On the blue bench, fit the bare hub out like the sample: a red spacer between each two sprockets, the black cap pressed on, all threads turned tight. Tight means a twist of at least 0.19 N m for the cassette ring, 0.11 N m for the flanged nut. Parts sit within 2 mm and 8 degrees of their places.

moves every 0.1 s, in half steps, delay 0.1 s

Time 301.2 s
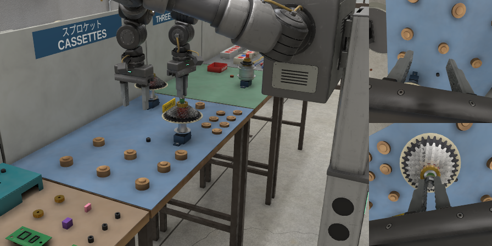C523 R498622596500600500442500418014e530529642 L463613545500600500412500547060e468517490

R502500500500626500500
R502500500500628500500e499498496
R502500500500626500500
R502500500500626500500e502492498
R502500500500628500500e500500500
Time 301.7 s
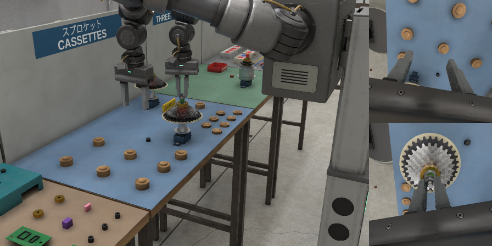C523 R498622596500600500403500524014e530530642 L463614546500600500412500547060e468517490

R502500500500626500500e500498498
R502500500500626500500e500500500
R502500498500626500500
R500500498500620500500e500514508
R500500500498578500500
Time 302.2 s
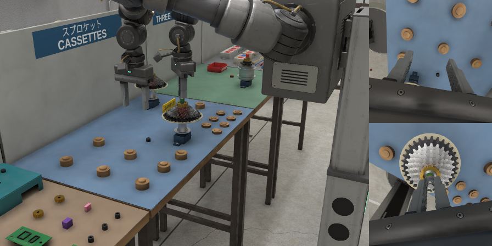C523 R498622596500600501477499597014e530530642 L463614545500600500412500547060e468517490

R500500500
R500500500500506500500
hold
hold
R500500500500500500510
hold
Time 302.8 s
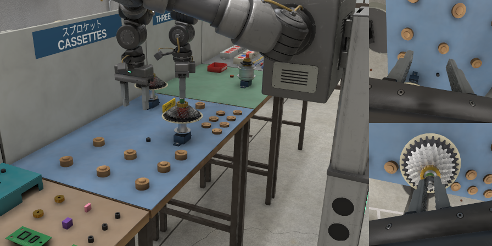C523 R498622596500600500501500600014e530532643 L463614545500600500412500547060e468517490

hold
hold
R502500500500474500500
R502500500500428500500
R500500500500390500500
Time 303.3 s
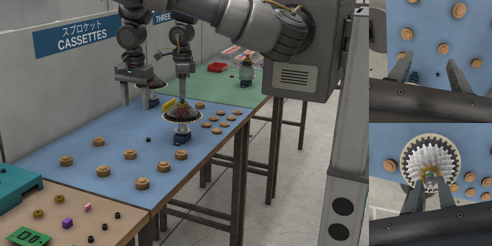C523 R498622596500600500489500599024e530531643 L463614545500600500412500547060e468517490

R500500502500374500500e504468491
R498500502500372500500
R500498502500374500500
R500498500500374500500
R500500500500374500500e502472483
